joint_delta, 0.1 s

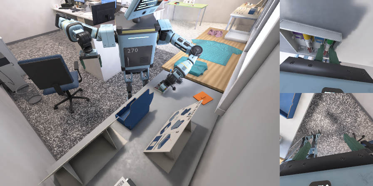R joints 17 116 6 130 116 -81 38, 298 -384 347, 0 0 -100, -1 -100 0, 110. L joints 83 45 -108 104 100 -60 -91, 307 166 19, -39 -31 -87, 62 -79 0, 18. Torso joints 498. Base. Camera 1165 -195 860, -70 13 -70, 19 98 -1

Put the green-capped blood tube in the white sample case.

R501500500500500500500500 L504503501507501496504499 B500500500
